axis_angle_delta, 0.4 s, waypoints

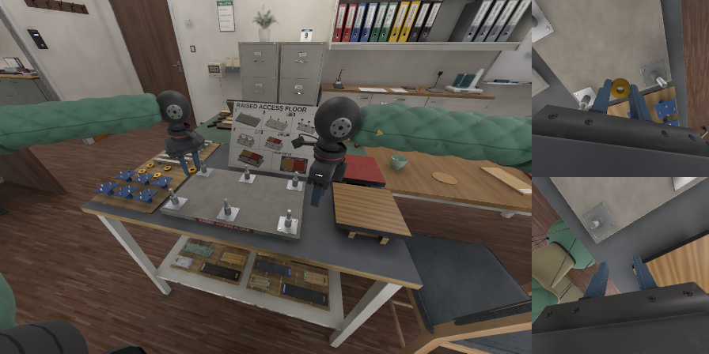R 522 -43 125, 0 0 -100, 95 -31 0, 42. L 593 381 105, 0 0 -100, -80 60 0, 29. Base. Camera 146 22 455, 78 17 -60, 21 -98 0

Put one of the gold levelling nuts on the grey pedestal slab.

right position: 0.0 -0.1 0.0
left position: -6.7 -12.9 -0.7; rotation: -0.05 0.01 1.00 11.8; gripper: 2.0
base: 0.0 0.0 0.0
